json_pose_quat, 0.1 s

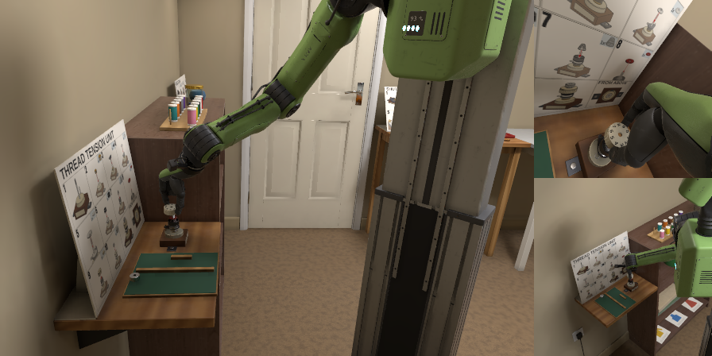R 310 -508 100, 0 -5 -100, -4 -100 5, 20, tips 15 22 124, 14 70 125, 7 45 64, -10 43 57. Base. Camera 849 270 516, -72 -61 -34, -66 75 4
{"arm": {"position": [0.310, -0.508, 0.100], "rotation": [0.025, 1.000, -0.018, -0.001], "gripper": 0.020, "thumb": [0.015, 0.022, 0.124], "index": [0.014, 0.070, 0.125], "middle": [0.007, 0.045, 0.064], "ring": [-0.010, 0.043, 0.057]}, "base": [0.000, 0.000, 0.000]}

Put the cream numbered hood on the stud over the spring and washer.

{"arm": {"position": [0.308, -0.507, 0.099], "rotation": [0.024, 1.000, -0.018, -0.001], "gripper": 0.005, "thumb": [0.015, 0.029, 0.123], "index": [0.015, 0.063, 0.124], "ring": [-0.010, 0.043, 0.056]}}
